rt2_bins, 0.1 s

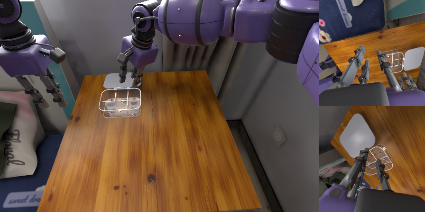R 760 75 692, 12 29 -95, -73 -62 -28, 30. L 620 286 753, 0 0 -100, 100 2 0, 32. Camera 251 -4 1106, 67 -3 -74, -5 -100 0

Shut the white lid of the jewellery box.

0 130 123 130 139 134 106 196 128 128 128 128 128 128 191
